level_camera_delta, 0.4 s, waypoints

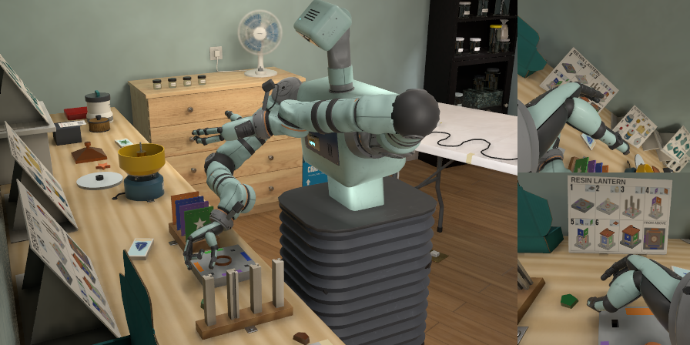R -154 711 1309, 3 74 -67, -100 0 -5, 24, tips 13 14 104, 13 65 105, 5 37 63. L -113 370 1356, -64 5 76, 71 -33 62, 81, tips 13 10 103, 18 -89 104, 3 -89 105. Base. Camera 783, -1 34 94, 100 2 0

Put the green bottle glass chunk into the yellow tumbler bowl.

R503517480499500500501t500500500i500500500m500500500 L500500500500500500500 B500500500
